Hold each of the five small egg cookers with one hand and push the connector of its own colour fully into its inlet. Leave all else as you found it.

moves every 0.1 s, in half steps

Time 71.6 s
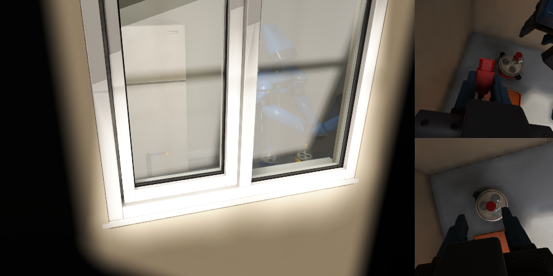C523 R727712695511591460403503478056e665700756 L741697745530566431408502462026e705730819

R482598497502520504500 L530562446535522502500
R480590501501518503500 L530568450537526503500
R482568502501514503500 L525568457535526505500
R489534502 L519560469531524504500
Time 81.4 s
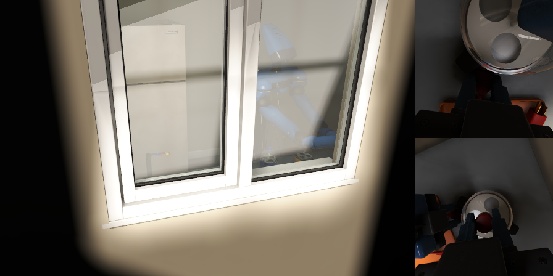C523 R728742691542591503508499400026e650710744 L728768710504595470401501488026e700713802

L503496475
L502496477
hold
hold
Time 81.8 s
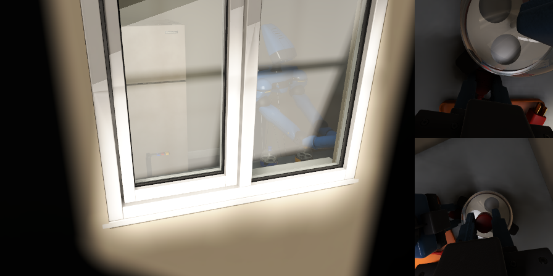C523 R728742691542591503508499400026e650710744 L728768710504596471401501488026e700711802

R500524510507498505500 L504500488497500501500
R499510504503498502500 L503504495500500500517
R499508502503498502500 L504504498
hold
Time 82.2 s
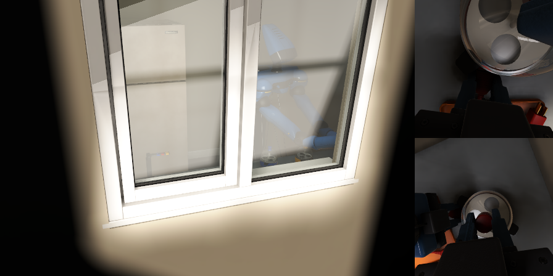C523 R728742690541591503509499400026e651710745 L728768710504596471401500489026e700712802

R498506503
hold
R499506502
L501496503501500498513
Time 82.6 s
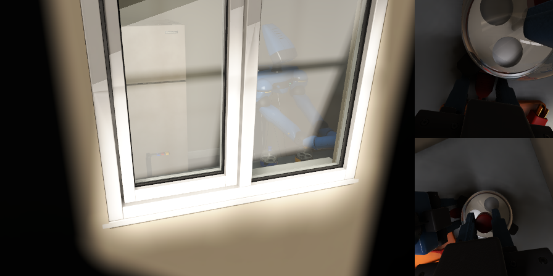C523 R727742691541591504510500400026e651709744 L729769709504596471401501488049e700712802

L504472512500500500500
L512444525
L530426548496500499500
L546422571494500498500
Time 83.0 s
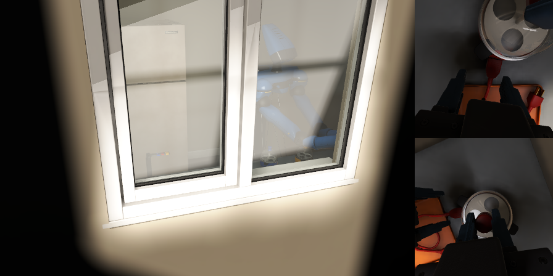C523 R727742691541591504510500400026e651709744 L733756717505595469401501488056e701718806

R501500506 L552426587492500497500
R500492507 L547432591493500495500
R499476504 L534446584495500497500
R499462502500502500500 L521458571497500498500
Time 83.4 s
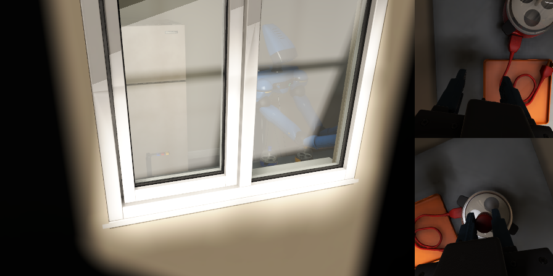C523 R728739692540591504509501400026e651709745 L742742736507593464401503488056e705728816

R498472499498516499500 L512476542
R498488499498534499500
R499498497501550498500
R499498497503560499500
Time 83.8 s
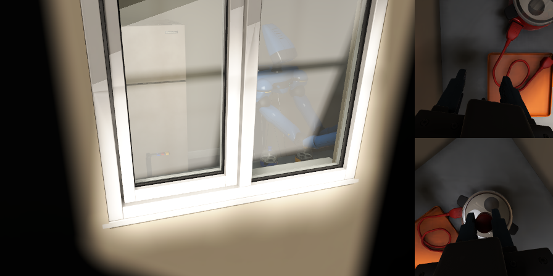C523 R727737691540591492480500402026e651712747 L743740739508593464401504488056e706730819

R498498499500564500500 L499500502
R498496499500566500500
R498496499501566498500
R498496499501564498500
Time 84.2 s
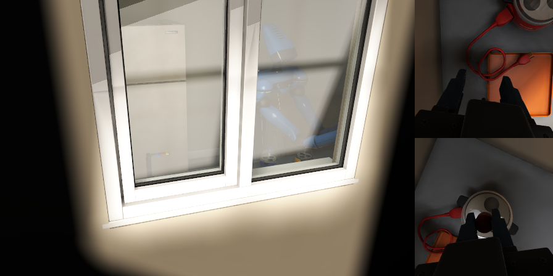C523 R727737690531591473435500424026e653716752 L743740739508593464401504488056e706730819

R497496501500564500500
R496496499500566500500
R496496499501566498500
R497496501501562498500
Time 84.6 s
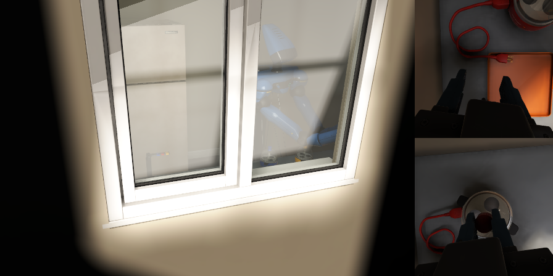C523 R726737690514592462406500465026e658714756 L743740739508593464401504488056e706730819

R497496501500554500500
R497498501500542500500
R499516502499522497500
R499532502499506497500
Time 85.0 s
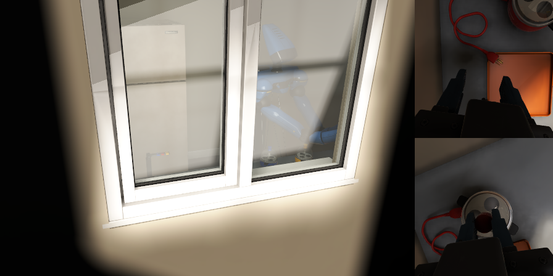C523 R726740690504591460401500490026e661709757 L743740739508593464401504488056e706730819

R499526502
R499508502
R499502502
R499502502
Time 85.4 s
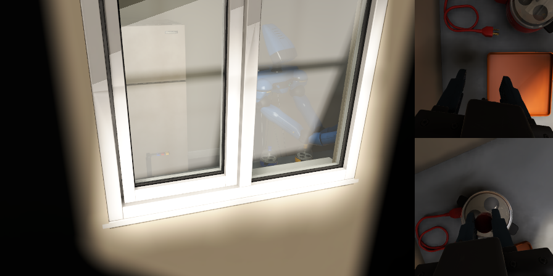C523 R726742690505591459401501490026e661711757 L743740739508593464401504488056e706730819

hold
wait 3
L498496503
hold
L499498502
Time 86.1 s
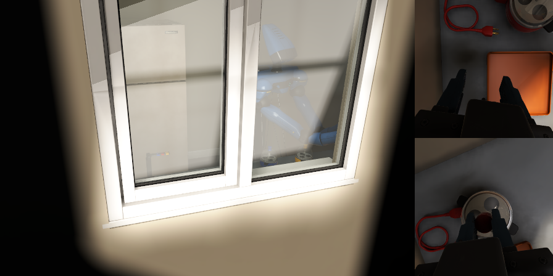C523 R726742690505591459401501490026e661711757 L743740740508593464401504488056e706730819

hold
hold
R500504500502500501521
hold
hold
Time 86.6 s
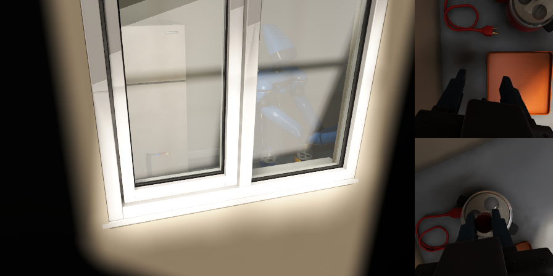C523 R726742690505591460401501490027e661711757 L743740740508593464401504488056e706730819

hold
hold
hold
R498482506500500500509
